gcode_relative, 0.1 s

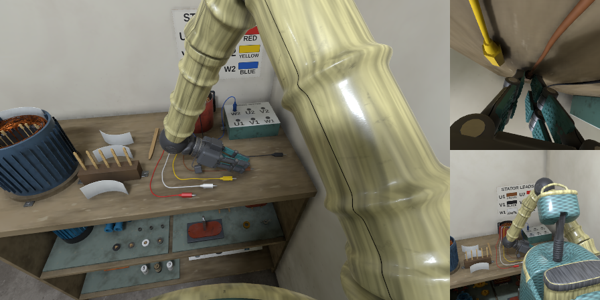R 609 -120 32, -10 -88 -46, 99 -11 -1, 13. Camera 132 -10 549, 73 -9 -68, -12 -99 0

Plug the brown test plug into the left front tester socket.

G91 G1 X1.9 Y-0.2 Z8.0 A0.4 B-1.1 C-0.5 S0.0
